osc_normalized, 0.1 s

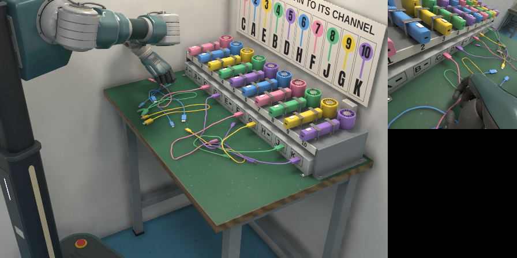R 577 29 39, 34 7 -94, -1 -100 -8, 11, tips 17 28 107, 18 65 108, 7 43 74, -10 40 66, -22 39 59. Base. Camera -606 -1108 892, 64 54 -55, 64 -76 0

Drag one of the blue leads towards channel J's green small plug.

[0.065, 0.039, -0.014, 0.000, -0.018, 0.145, 0.75, 0.000, 0.000, 0.000, 0.000, 0.000, 0.000, 0.000, 0.000, 0.000, 0.000, 0.000, 0.000, 0.000, 0.000, 0.000, 0.000, 0.000, 0.000]
